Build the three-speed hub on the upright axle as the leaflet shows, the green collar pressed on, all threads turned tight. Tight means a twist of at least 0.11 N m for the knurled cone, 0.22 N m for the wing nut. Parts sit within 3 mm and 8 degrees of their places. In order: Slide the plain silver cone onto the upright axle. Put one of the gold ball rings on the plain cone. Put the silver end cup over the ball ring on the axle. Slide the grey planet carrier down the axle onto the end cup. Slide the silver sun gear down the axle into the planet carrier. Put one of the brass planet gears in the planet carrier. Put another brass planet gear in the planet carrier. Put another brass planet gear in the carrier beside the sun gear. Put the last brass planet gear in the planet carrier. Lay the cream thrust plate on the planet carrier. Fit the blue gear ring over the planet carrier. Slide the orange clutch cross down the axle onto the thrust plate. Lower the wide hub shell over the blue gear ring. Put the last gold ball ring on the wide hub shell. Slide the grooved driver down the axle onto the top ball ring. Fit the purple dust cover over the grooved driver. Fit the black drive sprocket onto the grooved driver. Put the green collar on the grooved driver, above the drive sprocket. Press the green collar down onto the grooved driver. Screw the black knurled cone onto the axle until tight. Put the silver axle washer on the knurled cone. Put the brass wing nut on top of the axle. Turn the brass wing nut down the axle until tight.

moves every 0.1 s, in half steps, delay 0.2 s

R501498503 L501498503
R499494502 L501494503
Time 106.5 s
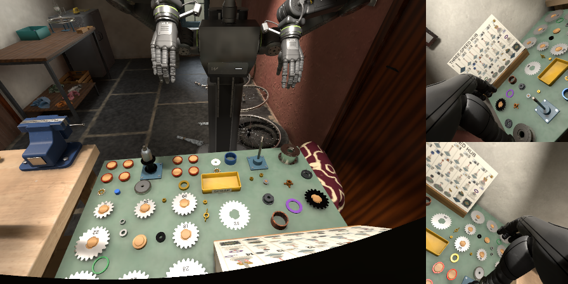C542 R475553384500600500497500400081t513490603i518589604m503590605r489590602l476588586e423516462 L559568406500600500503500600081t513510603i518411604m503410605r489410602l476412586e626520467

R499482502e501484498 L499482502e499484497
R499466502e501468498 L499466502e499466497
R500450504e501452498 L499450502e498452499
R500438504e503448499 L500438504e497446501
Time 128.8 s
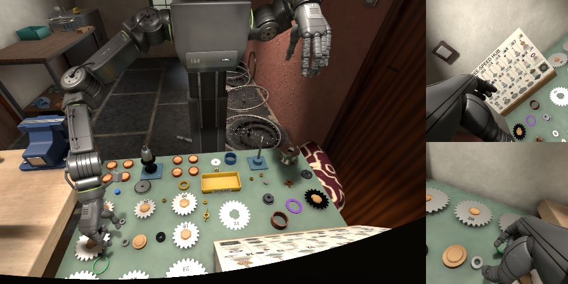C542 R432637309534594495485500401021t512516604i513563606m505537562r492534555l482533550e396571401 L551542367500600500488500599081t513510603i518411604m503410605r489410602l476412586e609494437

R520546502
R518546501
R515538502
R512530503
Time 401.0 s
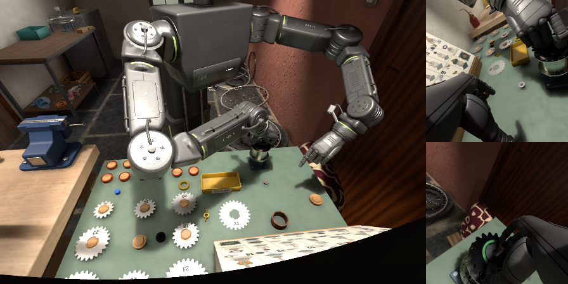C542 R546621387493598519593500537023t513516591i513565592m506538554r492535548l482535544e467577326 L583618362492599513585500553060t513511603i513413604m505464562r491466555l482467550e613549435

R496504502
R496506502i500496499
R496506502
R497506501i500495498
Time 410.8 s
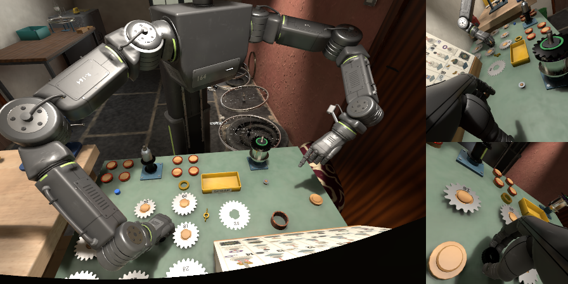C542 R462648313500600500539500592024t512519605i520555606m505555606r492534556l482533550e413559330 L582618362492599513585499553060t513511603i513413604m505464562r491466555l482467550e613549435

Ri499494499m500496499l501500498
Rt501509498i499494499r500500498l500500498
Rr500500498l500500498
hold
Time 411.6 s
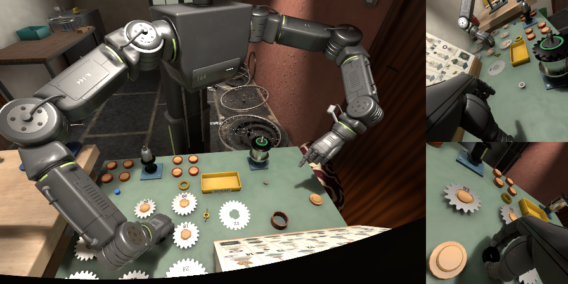C542 R462648313500600500539500592022t513521604i520555606m505556605r492534551l482533546e413559330 L582618362492599513585499553060t513511603i513413604m505464562r491466555l482467550e613549435

R501482503m500496498
R507474508i499493498r500501498
R517470519l500501499
R536464537
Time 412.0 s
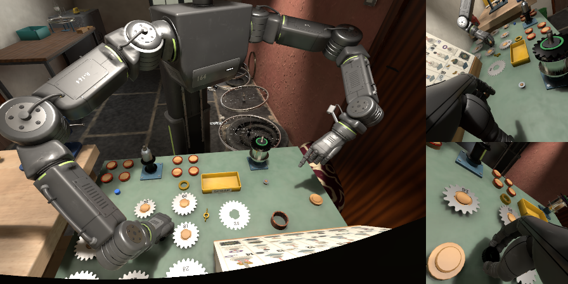C542 R462646313500600500539500592022t513521604i520555606m505556605r492534549l482534544e413558330 L582618362492599513585499553060t513511603i513413604m505464562r491466555l482467550e613549435

R558458555500498500500t501511497r499501499
R575454569500494500500
R586452580500492500500t501512497i498493498m500496499
R590452584500492500500t501513497m500495499r500501499
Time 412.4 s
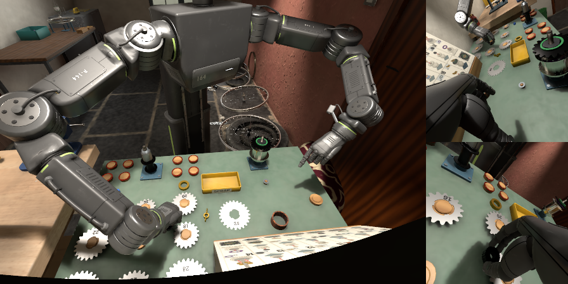C542 R471639321500600500538500592021t513521604i521555606m506556605r491535547l482535543e412556330 L582618362492599513585499553060t513511603i513413604m505464562r491466555l482467550e613549435

R593452586501492498500e538506478
R593454586501492498500t502513497
R593454586501490498500
R593454586501490498500
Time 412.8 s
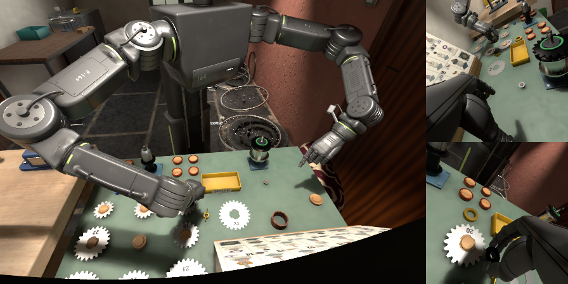C542 R488631335500600499533501594021t513521604i520555606m506556605r492536547l482535543e417557327 L582618362492599513585499553060t513511603i513413604m505464562r491466555l482467550e613549435

R593454586501492498500
R593456586501492498500
R592456585502492501500e598516474
R592454585502490501500e608512477
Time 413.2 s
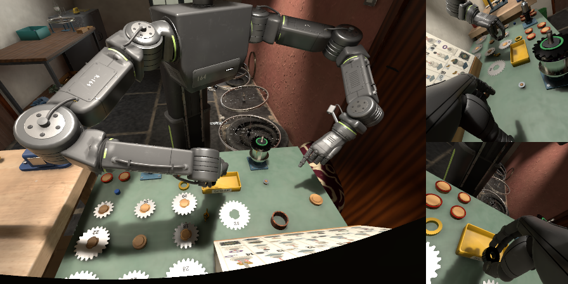C542 R502624348500600499529500596021t513521604i520555606m506556605r492536547l482535543e426560323 L582618362492599513585499553060t513511603i513413604m505464562r491466555l482467550e613549435

R592454585501490498500e614510483
R592454588501492498500e619508490
R592456588501492498500
R592456588501492498500
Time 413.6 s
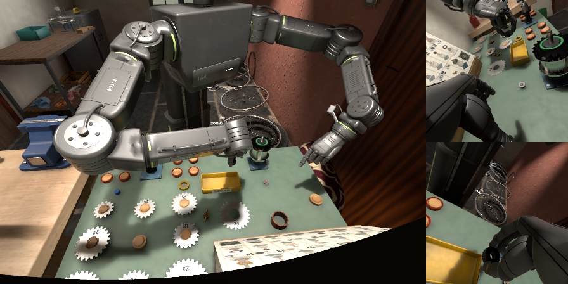C542 R521615364500600500523500597021t513521604i520555606m506556605r492536547l482535543e449562319 L582619362492599513585499553060t513511603i513413604m505464562r491466555l482467550e613549435

R592460585501492498500
R587466581501492498500
R578472573501492498500
R561486558e586496527
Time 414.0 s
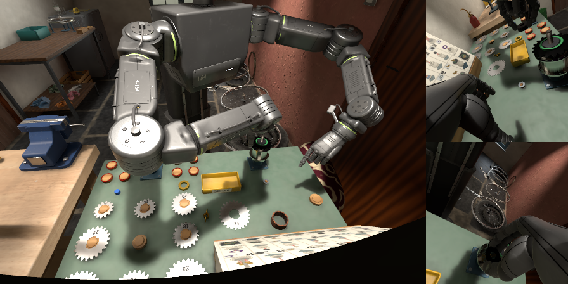C542 R536609377499600500518500598021t513521604i520555606m506556605r492536547l482535543e466563319 L583618362492599513585499553060t513511603i513413604m505464562r491466555l482467550e613549435

R542500543501496498500
R523504525
hold
hold
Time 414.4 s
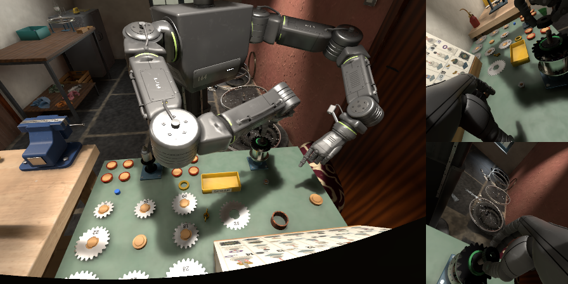C542 R546607387500600500515500599021t513521604i520555606m506556605r492536547l482535543e482563324 L583619362492599513585500553060t513511603i513413604m505464562r491466555l482467550e613549435

R497500501498500499500
hold
hold
hold
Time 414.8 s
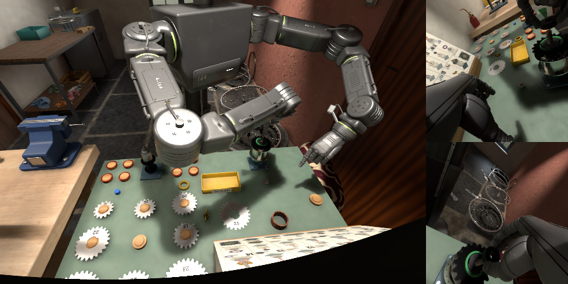C542 R547608387500600500515500599021t513521604i520555606m506556605r492536547l482535543e484563325 L583618362492599513585500553060t513511603i513413604m505464562r491466555l482467550e613549435

hold
hold
R494498499
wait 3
R497500501
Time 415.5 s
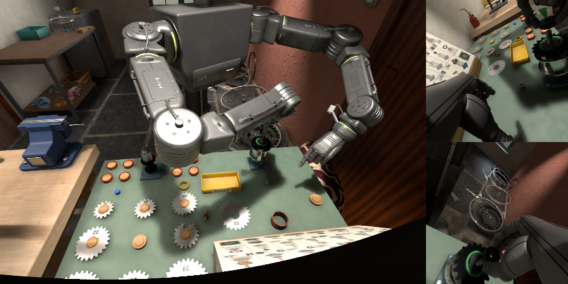C542 R547608387500600500515500599021t513521604i520555606m506556605r492536547l482535543e484563324 L583618362492599513585500553060t513511603i513413604m505464562r491466555l482467550e613549435

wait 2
R498500499
R498504499
R498508499
R497510501
R497512501
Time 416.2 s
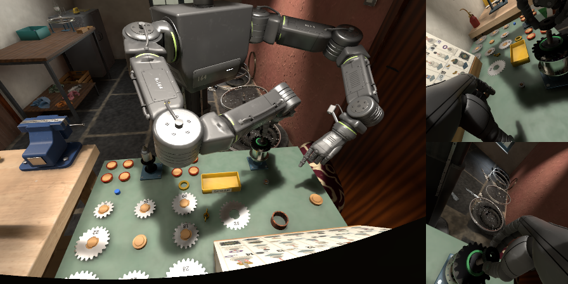C542 R547609387500600500515500599021t513521604i520555606m506556605r492536547l482535543e483563324 L583618362492599513585500553060t513511603i513413604m505464562r491466555l482467550e613549435

R497516501
R497520501
R497524501
R497528501
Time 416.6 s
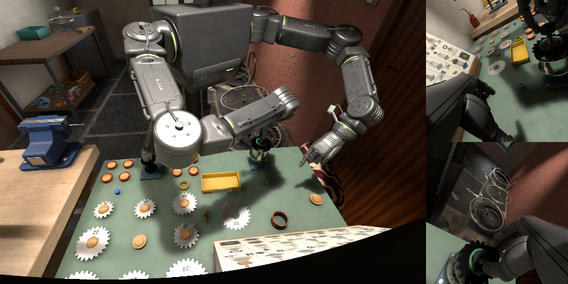C542 R547611387500600500515500599021t513521604i520555606m506556605r492536547l482535543e483564325 L583618362492599513585500553060t513511603i513413604m505464562r491466555l482467550e613549435

R497528501
R497520501
hold
Rt501512497m499494498
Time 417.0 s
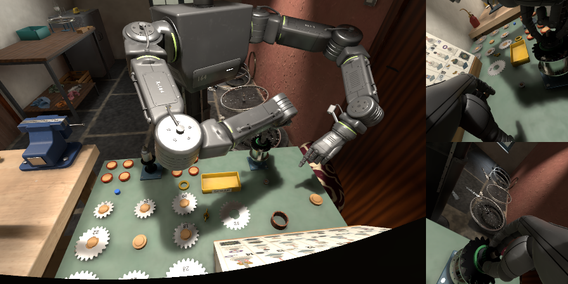C542 R547616387500600500515500599021t513521604i520555606m506556605r492536547l482535543e483567326 L583618362492599513585500553060t513511603i513413604m505464562r491466555l482467550e613549435

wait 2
Rt500506499i500496499m500497499
R497500501t501500500i501500500m501500500
Rt500499500i500501500m501501500
Rt500499500i499502500m500502500
Rt500499500i499502500m500502500
hold
R489500503
R476500505i500502500r500499501l500500501
R475500495t500501500i500501500
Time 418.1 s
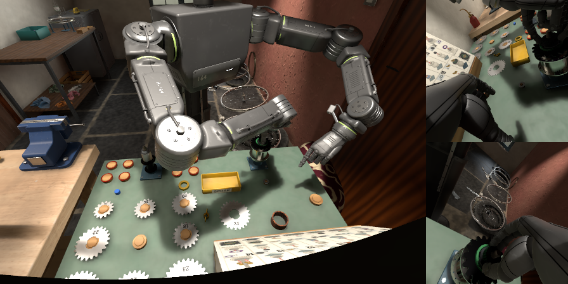C542 R547616387500600500515500599026t513519605i520558606m505558605r492536547l482535543e483568326 L583619362492599513585500553060t513511603i513413604m505464562r491466555l482467550e613549435

R487500479r500499505l501498502
R512500472r500499504l501498503
R540500479
R551500500500500500500m499492498r500500502
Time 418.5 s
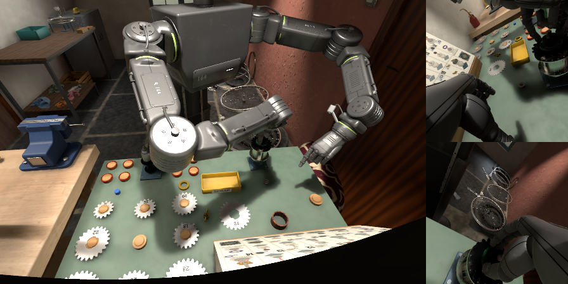C542 R544617385500600500514500599029t513520605i520559606m506563606r492535550l482534544e480568325 L583618362492599513585500553060t513511603i513413604m505464562r491466555l482467550e613549435

R542500527i499496499m499490498r500500501l500500501
R511500541i499493499
R469498542m500499500l500500501e497498498
R443498522i500499500m500502501r500500502l500500501
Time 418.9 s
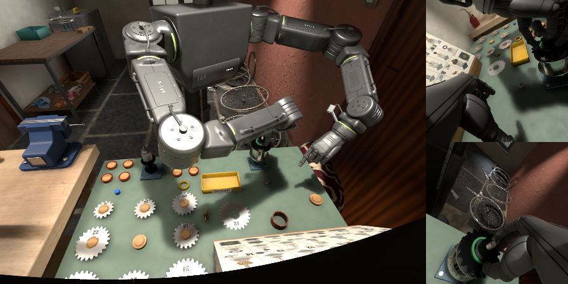C542 R551617386500600500514500599026t513520605i520560606m505557605r492534552l482533547e486568328 L583619362492599513585500553060t513511603i513413604m505464562r491466555l482467550e613549435

R433498496l500500501
R451498476t509508500l500500501
R484500463t508510499l500500501
R526500464t502503500l500500501
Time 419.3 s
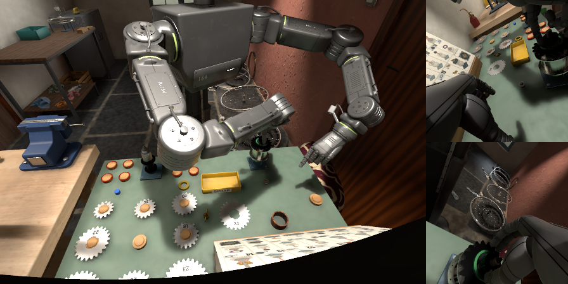C542 R544617389500600500515500599030t510515605i520558605m505558606r492534554l482533548e480568325 L583619362492599513585500553060t513511603i513413604m505464562r491466555l482467550e613549435

R554500474r500500501l500500501
R561500498t498499500m499495498
R545500526m499491497l501500501
R511500541i498493499
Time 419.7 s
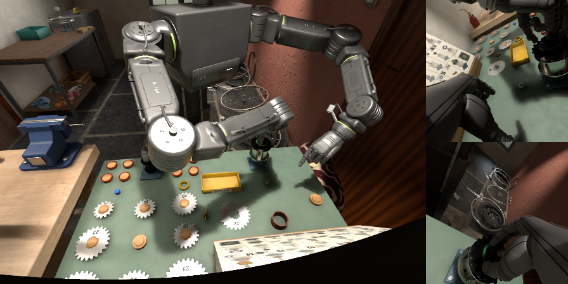C542 R546617384500600501514500599030t514521605i521561606m506566607r492534554l482533549e481567325 L582618362492599513585500553060t513511603i513413604m505464562r491466555l482467550e613549435

R467500541m500499500e497500498
R441498521m500501501
R435498497t503502500
R450498478t510507500i500501500
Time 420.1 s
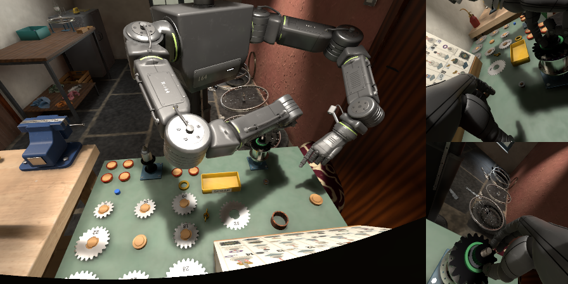C542 R550617389500600500514500599027t510518604i520558605m505558604r492534555l482533550e486568328 L583619362492599513585500553060t513511603i513413604m505464562r491466555l482467550e613549435

R486498464t509510500
R527500462t502503500
R554500474
R559500497t498499500
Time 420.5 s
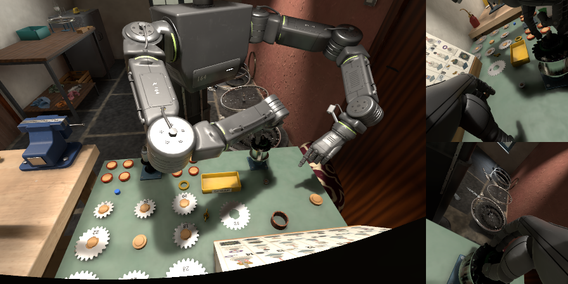C542 R542617387500600500515500599026t514520604i519559605m505559605r492534555l482533550e479567324 L582618362492599513585499553060t513511603i513413604m505464562r491466555l482467550e613549435

R545500526i500496500m499491498
R510500543i499492499m500496499
R469500542m500499500e497498498
R441498521i500499500
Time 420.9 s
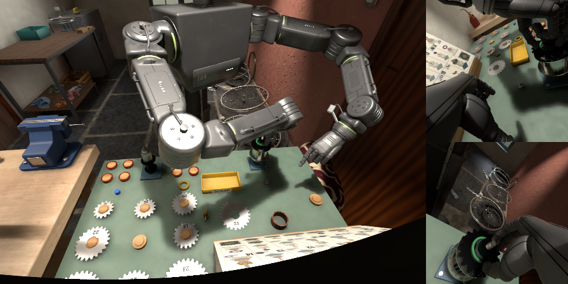C542 R551617386499600500514500599026t513520605i520560606m505558605r492534555l482533550e487568328 L583619362492599513585500553060t513511603i513413604m505464562r491466555l482467550e613549435

R433498496i500501500m500501500
R450498478t509507500
R486498464t508510499
R527500462t502503500
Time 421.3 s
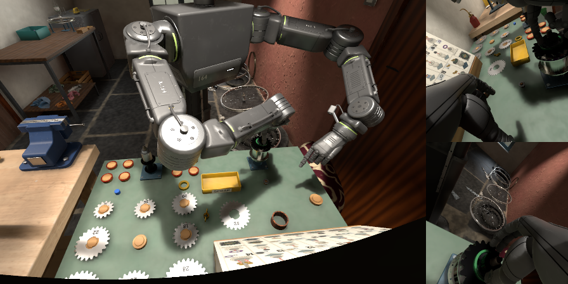C542 R544617389500600500514500599030t510515605i520558605m505558605r492534555l482533550e480567325 L583619362492599513585500553060t513511603i513413604m505464562r491466555l482467550e613549435

R554502474
R559502497t499499500
R545500526m499491499
R508500542i498493499m500496499
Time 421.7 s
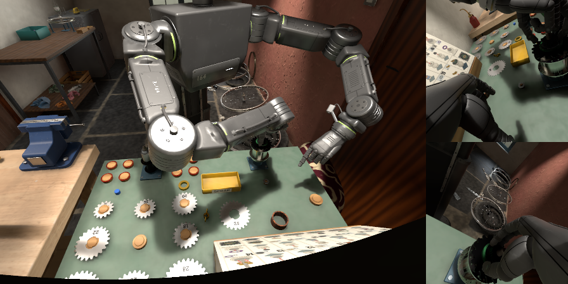C542 R547617384500600501514499599031t513521605i521564606m505564606r492534555l482533550e484567326 L582618362492599513585500553060t513511603i513413604m505464562r491466555l482467550e613549435

R467498541m500499500
R441498521i500499500e468498484
R435498497m500501500e451496476
R450498478t509508500e456494479
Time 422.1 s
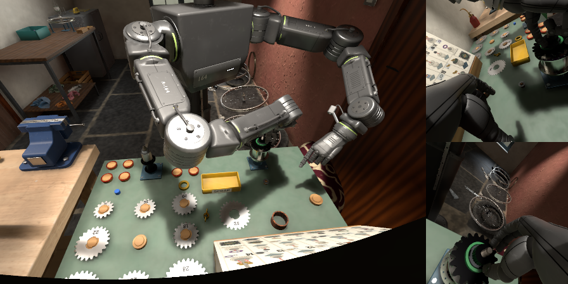C542 R550617389500600500514500599028t510518604i520558605m505558605r492534555l482533550e486568328 L583619362492599513585500553060t513511603i513413604m505464562r491466555l482467550e613549435

R486498464t507510500e477494489
R527500462t502503500e507494500
R554500474t499500500
R559500497
